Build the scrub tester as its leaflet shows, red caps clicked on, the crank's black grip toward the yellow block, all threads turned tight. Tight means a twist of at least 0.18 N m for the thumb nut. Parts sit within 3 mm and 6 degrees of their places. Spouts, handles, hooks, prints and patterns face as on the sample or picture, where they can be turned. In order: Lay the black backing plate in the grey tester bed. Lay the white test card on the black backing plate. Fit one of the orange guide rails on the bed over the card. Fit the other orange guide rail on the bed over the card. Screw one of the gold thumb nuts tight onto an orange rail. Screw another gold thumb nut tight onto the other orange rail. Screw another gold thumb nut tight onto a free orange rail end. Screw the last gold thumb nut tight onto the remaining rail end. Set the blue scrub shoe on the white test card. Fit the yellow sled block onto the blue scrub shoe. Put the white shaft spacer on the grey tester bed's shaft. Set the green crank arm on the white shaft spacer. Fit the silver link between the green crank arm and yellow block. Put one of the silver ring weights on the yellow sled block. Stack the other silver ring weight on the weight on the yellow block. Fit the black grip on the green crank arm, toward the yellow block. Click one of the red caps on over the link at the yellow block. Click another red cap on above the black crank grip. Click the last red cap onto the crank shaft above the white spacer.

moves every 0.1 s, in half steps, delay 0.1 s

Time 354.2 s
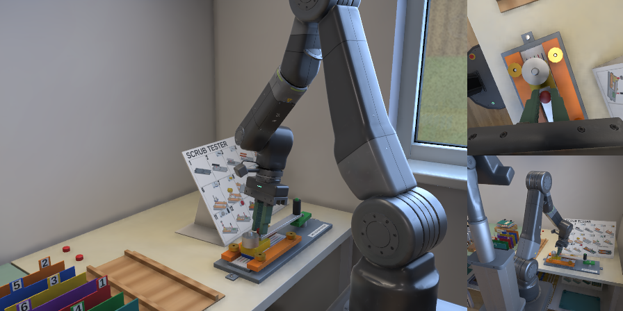C514 R516608489484598487439500579017e544472449

R501510499
R500510497
R499516499
R499520499
R500526497
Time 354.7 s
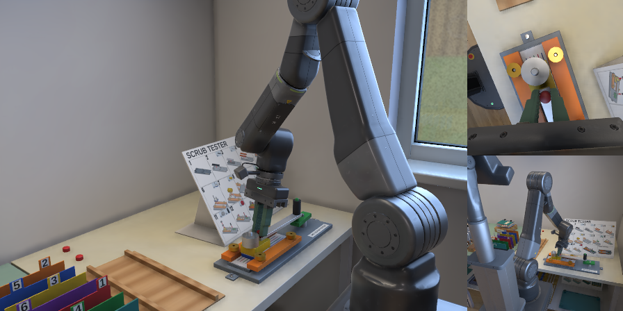C514 R516609490484598487439500579017e543473450

R499530496
hold
hold
R500522497
R500516497
R500510497
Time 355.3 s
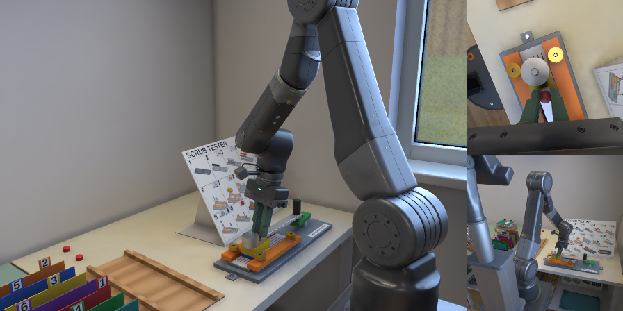C514 R516609490483598487439500579017e543473451

R501504499
R501500499
R501496499
R501494499
hold
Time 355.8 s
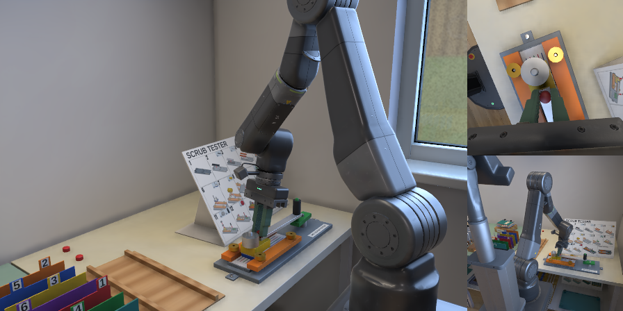C514 R516609489484598487439500579017e543473450

hold
hold
R500500500
R500502500500500500510
R501500499500500500507
hold
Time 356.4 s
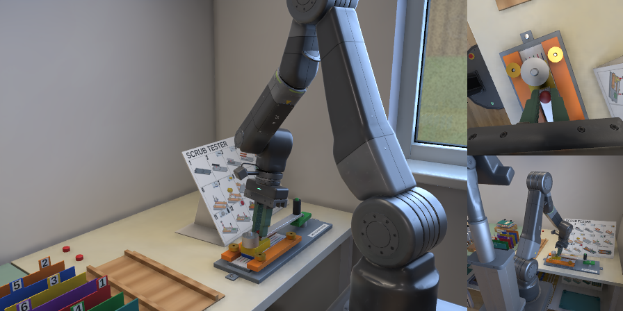C514 R516609490484598487439500579017e543473450

hold
hold
hold
hold
hold
R499476499
